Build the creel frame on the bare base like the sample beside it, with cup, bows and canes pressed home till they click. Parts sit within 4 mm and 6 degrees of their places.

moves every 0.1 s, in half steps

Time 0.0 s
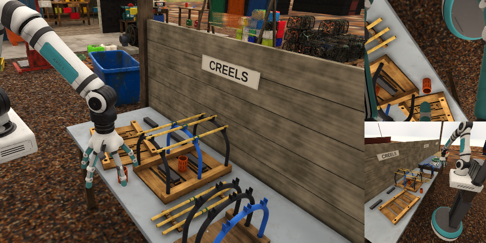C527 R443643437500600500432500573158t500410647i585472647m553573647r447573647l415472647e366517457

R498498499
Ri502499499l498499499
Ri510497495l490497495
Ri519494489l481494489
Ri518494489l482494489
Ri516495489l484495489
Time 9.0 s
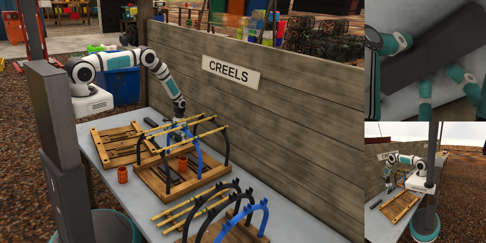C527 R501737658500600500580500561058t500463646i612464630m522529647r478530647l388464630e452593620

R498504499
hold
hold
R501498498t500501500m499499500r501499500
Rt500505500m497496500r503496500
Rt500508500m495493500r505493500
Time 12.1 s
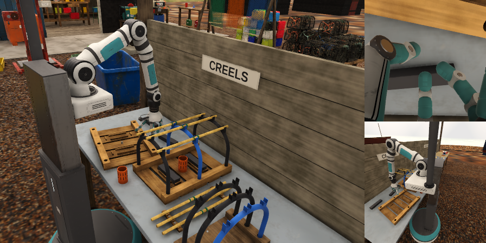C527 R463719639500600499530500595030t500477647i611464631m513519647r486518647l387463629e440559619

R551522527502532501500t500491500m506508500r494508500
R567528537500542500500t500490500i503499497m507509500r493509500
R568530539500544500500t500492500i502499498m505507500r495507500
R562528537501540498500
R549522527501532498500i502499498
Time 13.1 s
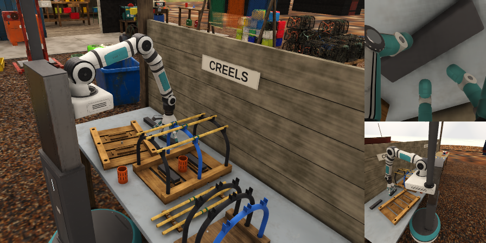C527 R484729652500600500571499571057t500463647i613463629m522530647r478529647l387463629e447576621

R503516499497498501500
R503534499
R501540498
R499534497
R499518497
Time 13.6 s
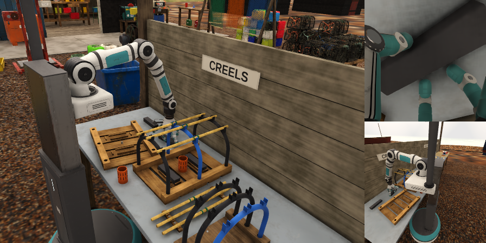C527 R485737652500600499570501571057t500463647i613463629m522530647r478529647l387463629e448584622

R499504497
hold
hold
Rt500505500m498497500r502497500
Rt500508500m496494500r504494500
Rt500511500m494492500r506492500
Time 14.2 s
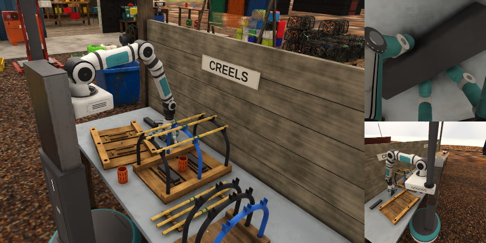C527 R485738652500600499570501571051t500467647i613463629m520527647r480527647l387463629e449585622

Rt500502499m495493500
Rt500510495i499500501m496494497r504495497l501501501
Rt500524486i497501503m490486490r510486490l504502503
Rt500536475i494502505m484477482r516477482l506502505
Rt500538473i492503507m484476481r515476482l506502505
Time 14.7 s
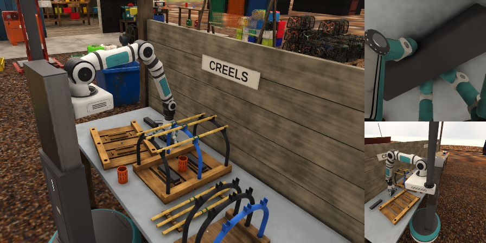C527 R484739652500600499570501571036t500472646i610464632m513521644r487521644l391465632e449585622

R500480500t500538473m486475482r514475482l506502505
R498452499500498500500t500537474i494502505m487474483r513474483l506502505
R492430494500494500500i494502504m488473483l506502504
R480416487502488501500i496501503m489473482r512473482l506502504
R467426481502484501500i497501502m489472482r511472482l507502504
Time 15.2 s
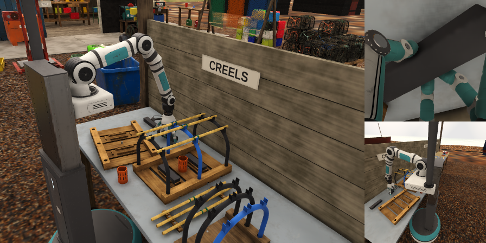C527 R482727651499600499566501575036t500473645i600467640m512522644r488522644l400468639e446574620

R461442478500480500500i497501502l507502504
R450458471499474502500i498501501m490471482r511471482l507502504
R439466466500466500500i498501501r510471482l506502503
R433476463500466500500i498501501m491471482l505502502
R440484467500470500500i497501502
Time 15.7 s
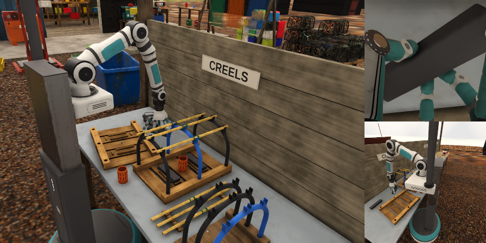C527 R467718643500600500544500590035t500473645i597469642m512522644r488522644l410471644e440560619

R443490466499470502500
R434492462499464502500
R423492457501458503500t500537473m492471482r509471482
R416490453502456501500
R424490455500460500500r508471482
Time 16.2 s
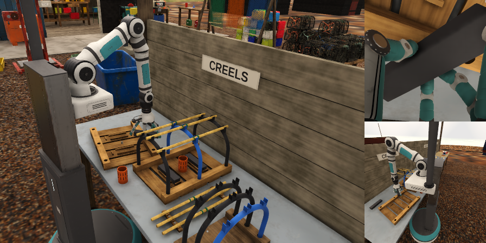C527 R448718632500600500509500600035t500473645i595469643m512522644r488522644l411471645e436555620

R436490462497466501500
R439492466499468502500t500537474m493471483r507471483
R433494463502466501500
R430496460502464501500
R432500461500464500500t500538473m494471483r506470483
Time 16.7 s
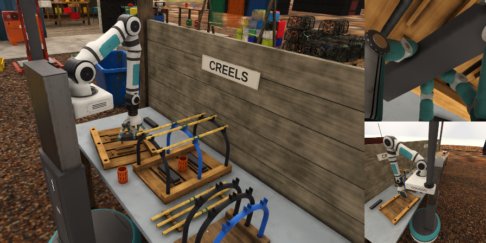C527 R429718623500600501475499597035t500473645i595469643m512521644r487522644l411471645e431554624

R441510465500470500500
R456522471499478502500
R473530481499484502500m495471483r505470483
R487534490
R494524495500498500500m496471484
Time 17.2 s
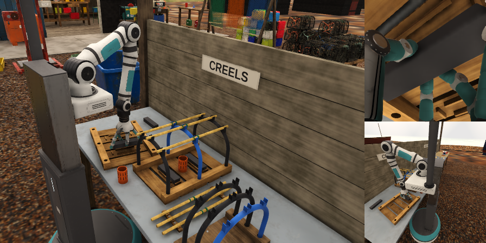C527 R419727617499600500457500590035t500472645i595469643m512521644r487521644l411471645e430564631

hold
R499492497
Rt500537473m497470484r504470483
hold
R502496496
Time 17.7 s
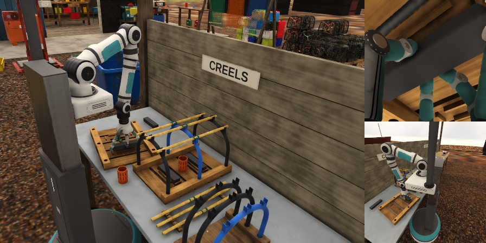C527 R418729617499600500457500590036t500472645i595469643m513521644r487521644l411471645e430566632

R504504491498500499500
R503510488m498470484r503470483
R501512494
R501510498
R501508498m499470484r502470483
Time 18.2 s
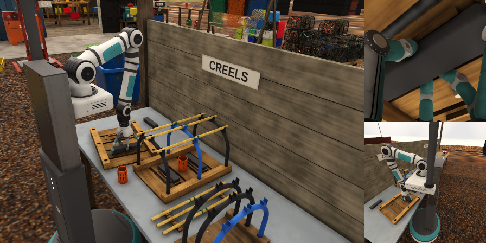C527 R419734616500600499457500590036t500472645i595469643m513521644r487521644l411471645e432572633

R501504498
R499500497
R499502497t500537474m500470484r501469483
hold
hold
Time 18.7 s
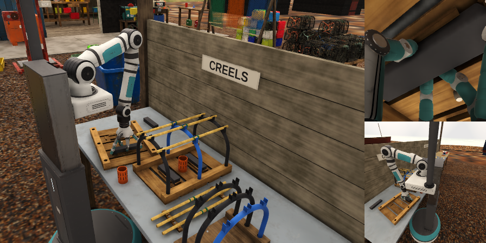C527 R419735616500600499457501590036t500472645i595469643m513521645r487521644l411471645e432573634

R500506496t500521489m496485493r504485493
R500502496t500501500m499500500r501500500
Rt500499500m501500500r499500500
R502498496t500499500m501500500r499500500
R501480498503500499500t500499500m502500500
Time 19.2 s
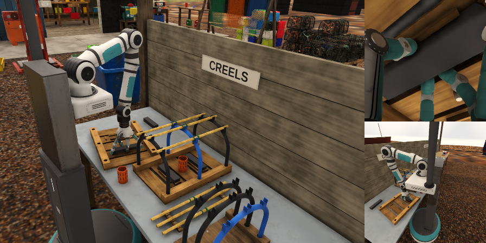C527 R419735616500600499457501590040t500470646i595469643m513524645r487524645l411471645e432573633

R500460500t500499500i501500499m502500500r498500500l498499499
R500452504502502501500t500496500i502499499m505503500r495504500l497499499
R505458513500508500500t500494500i510497493m506506501r494506501l487496493
R513472539500516500500i511496493m506505501r494505501l484495491
R519486561500524500500t500497501m504504501r496503501l485495490
